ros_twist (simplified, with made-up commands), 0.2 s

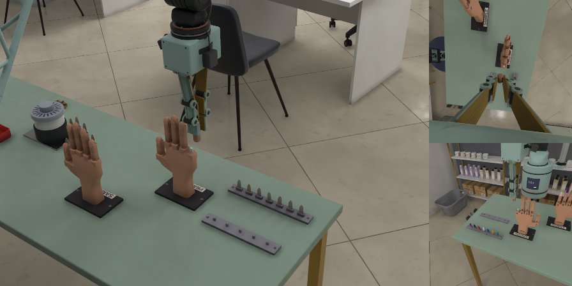R 791 30 1099, 0 -1 -100, 100 0 0, 16. Camera -165 -738 1869, 66 50 -56, 58 -81 -3

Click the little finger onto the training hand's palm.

twist: {linear: {x: 0.035, y: 0.095, z: -0.059}, angular: {x: 0.00, y: 0.00, z: 0.00}}
gripper: {position: 0.008}
